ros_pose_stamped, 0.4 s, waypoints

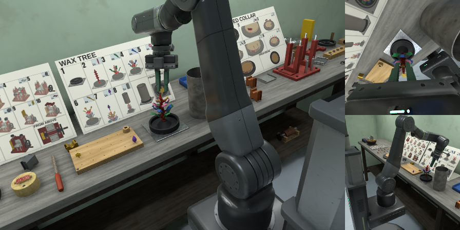R 511 4 150, -22 21 -95, -69 -72 0, 17. Base. Camera -280 338 584, 76 -35 -54, -47 -88 -10
pose: {position: {x: 0.5111, y: 0.0043, z: 0.1504}, orientation: {x: -0.917, y: 0.366, z: 0.144, w: 0.058}}
gripper: {position: 0.0170}
base: {forward: 0.0000, left: 0.0000, turn_left: 0.000}

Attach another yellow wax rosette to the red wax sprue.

pose: {position: {x: 0.5076, y: 0.0070, z: 0.1472}, orientation: {x: -0.917, y: 0.366, z: 0.144, w: 0.058}}
gripper: {position: 0.0000}
base: {forward: 0.0000, left: 0.0001, turn_left: 0.000}
